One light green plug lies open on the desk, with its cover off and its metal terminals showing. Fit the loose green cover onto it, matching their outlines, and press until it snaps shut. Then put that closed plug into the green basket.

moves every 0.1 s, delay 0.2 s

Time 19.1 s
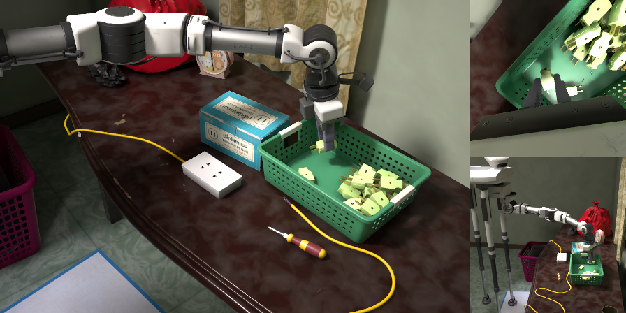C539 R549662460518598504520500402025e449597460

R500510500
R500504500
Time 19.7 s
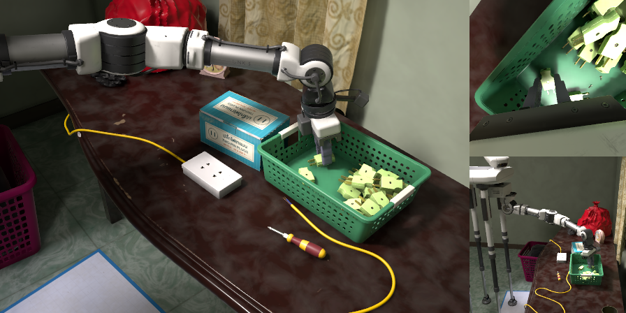C539 R549669460519598504520500402025e448602459

hold
R500500500500500500512
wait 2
R500500500
hold
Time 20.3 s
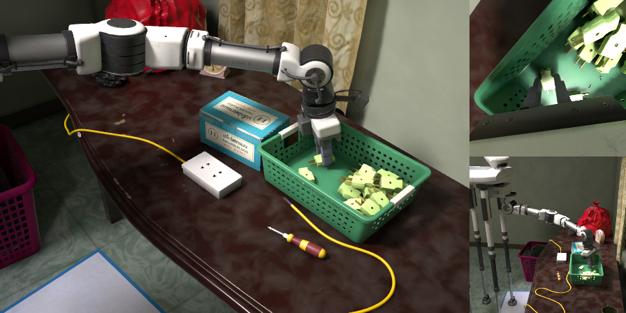C539 R549669460519598504520500402025e448603459

hold
hold
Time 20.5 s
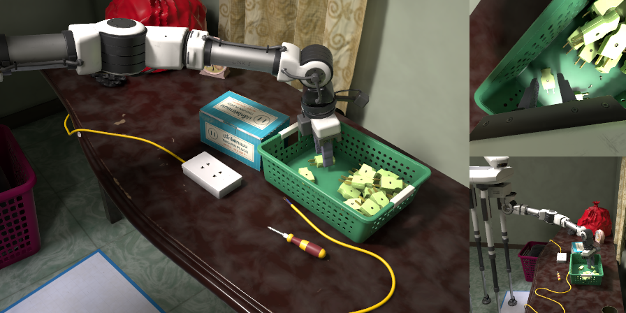C539 R549669460519598504520500402037e448602459

R499495500
R498488499
R496473499
R494459499
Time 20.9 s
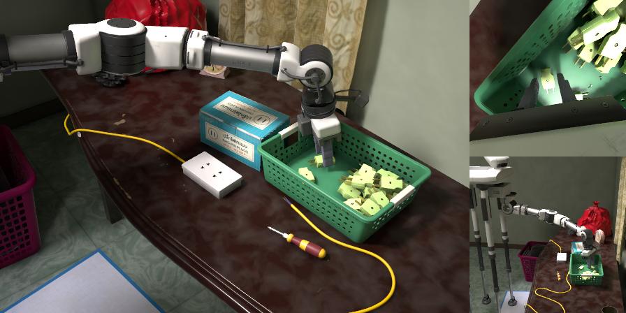C539 R549669460519598504520500402037e448602460

R493449500
R492446499500500500513e493471514
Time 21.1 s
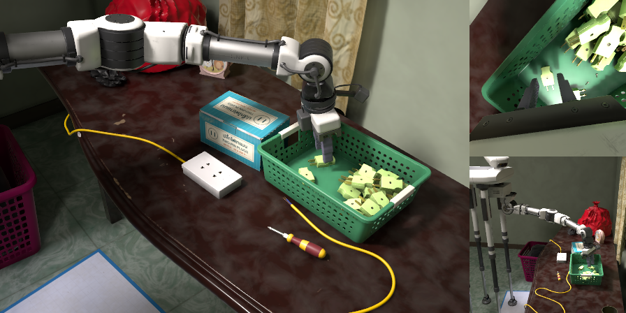C539 R548664460519598504520500402037e447600462

R492450498
R493457499500500500528
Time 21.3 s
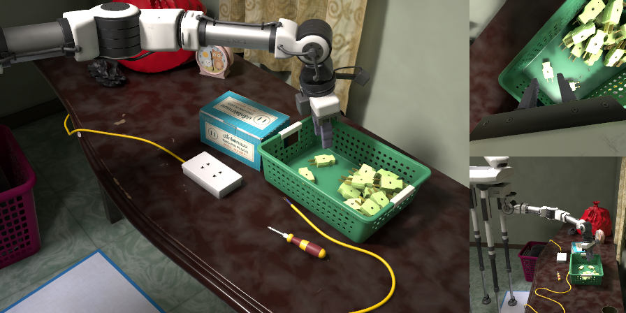C539 R546651460519598504520500402037e445593467

R496472499
R498485500
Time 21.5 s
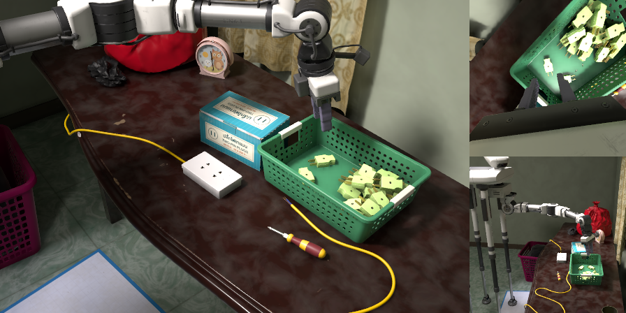C539 R544641459520598504520500402038e444588468

hold
R500499500
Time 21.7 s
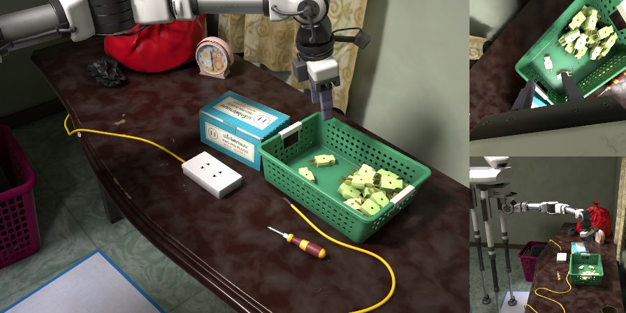C539 R544636459520598504520500402060e443587469

hold
hold
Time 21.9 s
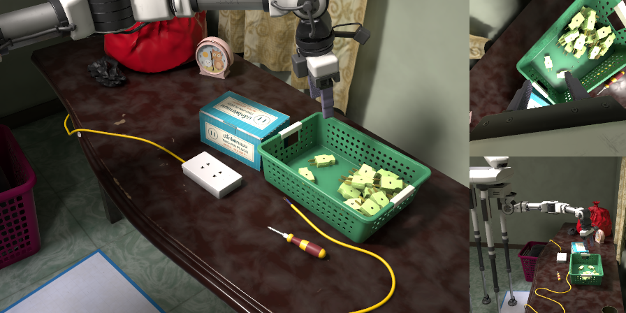C539 R544635459520598504520500402065e443586469

hold
hold
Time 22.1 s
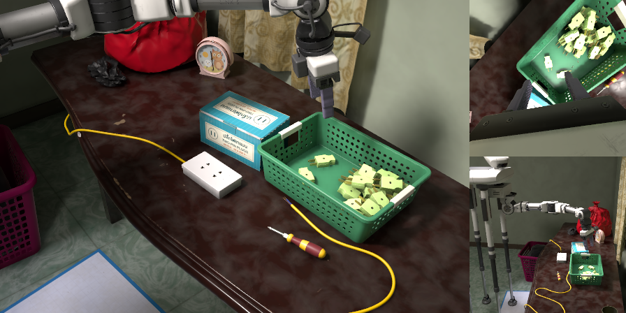C539 R544635459519598504520500402065e443586469

hold
hold
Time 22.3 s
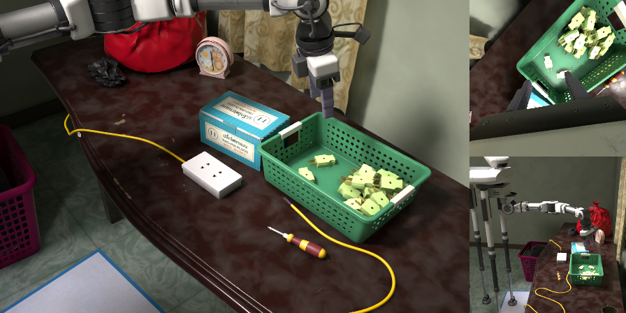C539 R544635459519598504520500402065e443586469

hold
hold
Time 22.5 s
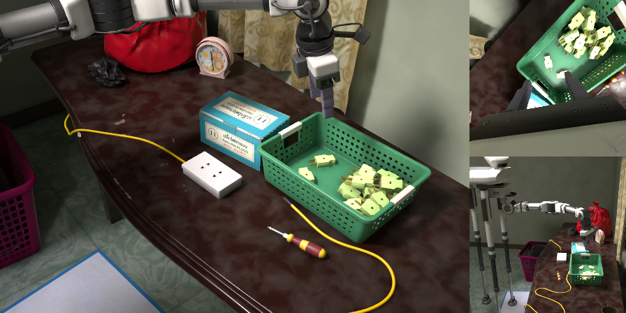C539 R544635459519598504520500402065e443586469

hold
hold
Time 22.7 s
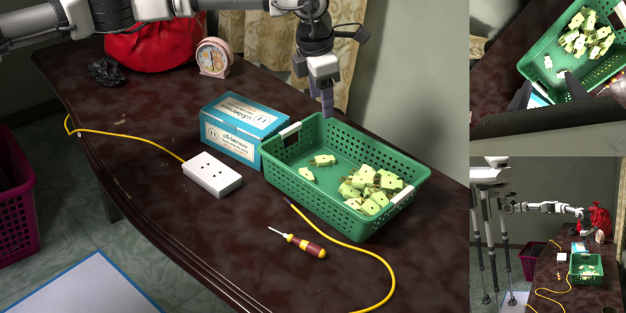C539 R544635459519598504520500402065e443586469

done
